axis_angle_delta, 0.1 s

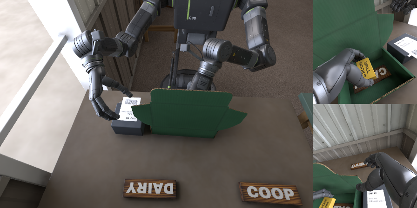R 733 -236 215, 18 77 -62, 97 -23 0, 72, tips 15 3 125, 21 90 126, 4 90 125, -13 90 121, -28 92 108. L 635 -42 114, 6 -34 -94, -100 4 -7, 70, tips 15 -6 124, 21 -91 126, 4 -92 125, -13 -91 122, -28 -89 109. Base. Camera 1001 -58 649, -55 -14 -83, -17 98 -5

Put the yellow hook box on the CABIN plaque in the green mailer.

right position: 0.0 0.0 0.0; gripper: 7.2; thumb: 0.0 0.0 0.0; index: 0.0 -0.1 0.0; middle: 0.0 0.0 0.0; ring: 0.0 0.0 0.0; little: 0.0 0.0 0.0
left position: 0.0 0.1 -0.9; gripper: 5.5; thumb: 0.2 -1.3 0.0; index: 0.0 0.9 0.1; middle: 0.0 0.1 0.0; ring: 0.0 0.3 0.0; little: 0.0 0.0 0.0
base: 0.0 0.0 0.0
